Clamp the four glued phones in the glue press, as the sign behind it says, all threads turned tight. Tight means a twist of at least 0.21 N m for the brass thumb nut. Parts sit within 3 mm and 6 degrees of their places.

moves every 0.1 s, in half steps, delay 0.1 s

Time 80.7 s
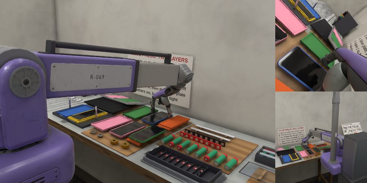C515 R528601527507599508427500568077t515502622i524593622m506593623r492531578l482532570e530547486

hold
hold
hold
R501510497
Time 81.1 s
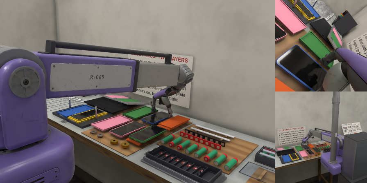C515 R528601527508599509427499568077t515502622i524593622m506593623r492531578l482532570e531547487

R501520497503498501500
R501516497
R499506498500500500500
hold
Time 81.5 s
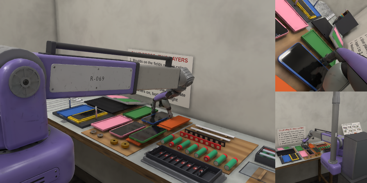C515 R528604527507599510426498568076t515502622i524593622m506593623r492531578l482532570e531550487

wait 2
Rt500503500i500497501m500497500
Rt500504500i500495501m500496500
Rt500504500i500495501m500496500
Rt500504500i500499500m500496500
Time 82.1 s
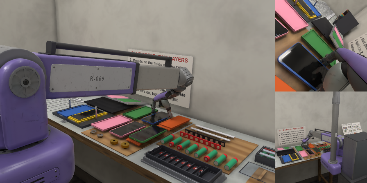C515 R528604527507599509427499568072t515504622i524591623m506591623r492531578l482532570e531550487

Rt500499500i500501500m500495500
Rm500500499
Rt500511500i500495501m500496500r500500498l500500499
Rt501523498i499489501m500491499r500499496l501499497
Rt501529496i499486501m500486498l502499496
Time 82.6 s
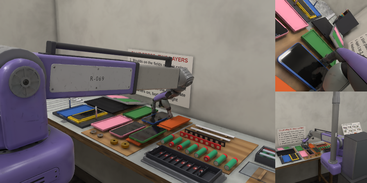C515 R528604527507599509427499568070t515504622i524590623m506589623r492531578l482532570e531550487

Rm500486498r500499496l502499496
Rt502529496i499485501m500484498r500499496l501499496
Rr500499496l501499496
R501490497r500499496l501499496
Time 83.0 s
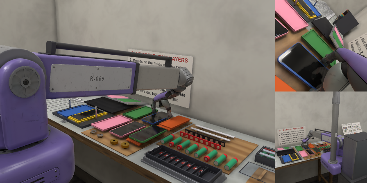C515 R528604527507599509427499568067t515507622i524589623m506588623r492530574l483531565e531550487

R501474497t502529495r500499496l501500497
R501470497r500499496l501500497
R498480496i499487501m499486498r500499496
Rr500499496l500500498
